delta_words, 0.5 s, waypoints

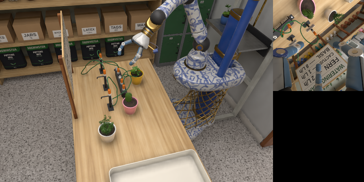R -11 647 866, -55 73 -41, -51 -68 -52, 90, tips 0 -53 147, 45 26 146, -46 26 147. Base. Camera 953, 3 71 70, 100 -5 0

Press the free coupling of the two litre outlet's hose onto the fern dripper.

R right 5 up 8 away 4 tipaway 0i500500500m499501500 B500500500
